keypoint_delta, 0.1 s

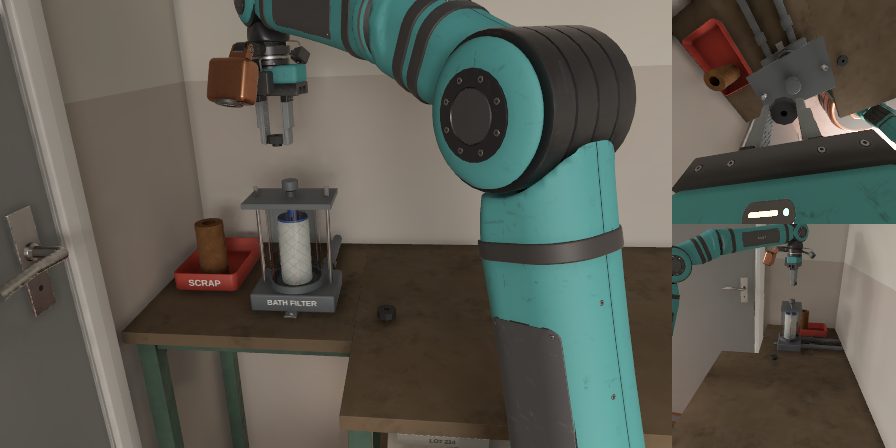R -111 151 862, 0 100 0, 94 0 -35, 32. Camera 469, -1 35 94, 100 4 0

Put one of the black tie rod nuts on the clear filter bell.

R462511505528501478469501522
